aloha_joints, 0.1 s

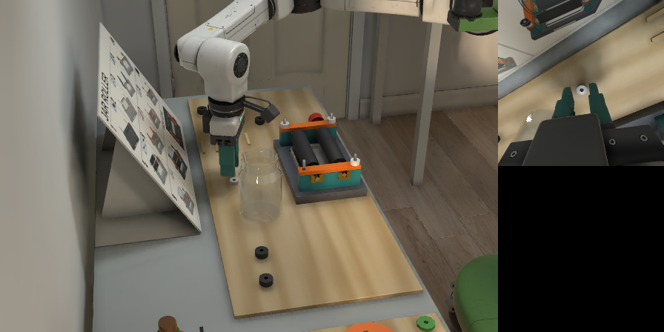R joints 33 89 -96 85 -91 84 -113, 842 103 50, 0 0 -100, -26 -97 0, 25. Torso joints 324. Base. Camera 884 1283 796, -6 -84 -54, -100 8 -3
[0.575, 1.546, -1.679, 1.481, -1.590, 1.461, -1.973, 0.27, 0.324, 0.000, 0.000, 0.000]

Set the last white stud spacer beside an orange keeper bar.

[0.570, 1.522, -1.700, 1.472, -1.612, 1.439, -1.966, 0.27, 0.324, 0.000, 0.000, 0.000]
